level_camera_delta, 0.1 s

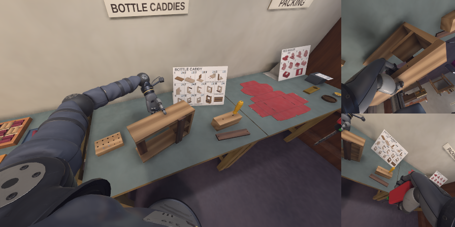R 480 212 193, 0 100 0, -15 0 99, 32, tips -5 22 121, 23 65 124, 6 72 125, -12 76 122, -27 68 109. L -32 431 395, 55 1 -83, 2 -100 0, 12, tips 16 -35 124, 24 -62 126, 6 -62 126, -10 -41 57, -22 -40 52. Base. Head 20 47. Camera 654, 0 73 68, 100 0 0

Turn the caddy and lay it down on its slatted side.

R499498498500500500485t513533492i498484494m500488495r501496499l500500500 L480487530500485499489t503469484i496522491m499521489r500500499l500499499 B500500500
